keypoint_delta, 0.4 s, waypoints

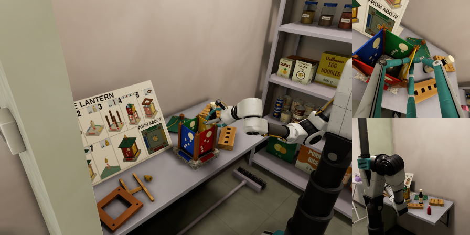R 152 637 1049, -51 60 62, 77 0 63, 0, tips 0 -8 199, 5 3 199, -4 3 199. Base. Camera 808, 0 50 86, 100 -1 0

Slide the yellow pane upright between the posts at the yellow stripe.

R501507501500499500500499500t500509497i490494496m510494495 B500500500
